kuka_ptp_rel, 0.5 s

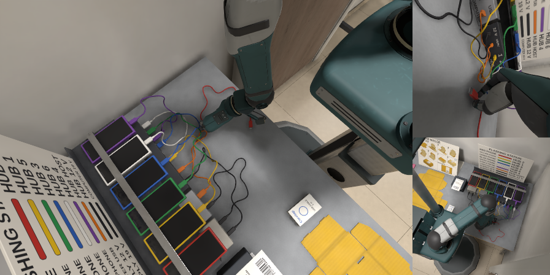R joints -55 71 124 -62 -43, 314 340 15, 51 0 -86, 3 100 2, 1, tips 15 37 124, 15 62 126, 7 44 66. Torso joints 815. Base. Camera 72 501 719, 27 -16 -95, -64 -77 -5

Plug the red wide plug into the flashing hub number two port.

PTP_REL {A1 2.54, A2 -3.67, A3 -1.66, A4 12.29, A5 25.74}
GRIP(0.0)
